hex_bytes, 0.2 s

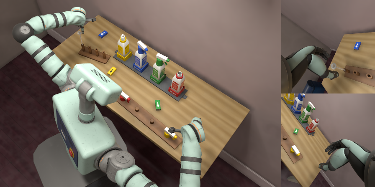R 222 1078 475, 0 100 0, 48 0 87, 40, tips 12 13 105, 20 65 106, 6 66 105. L -337 1162 1148, 1 100 0, 40 -1 -92, 51, tips 13 -7 105, 20 -71 105, 6 -71 105. Base. Camera 1385, 0 85 52, 100 0 0

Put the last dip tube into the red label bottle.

8008008008008008007F480080080080080080080080080076E76D8688067E26C75DF800800800800800800800800800800800800
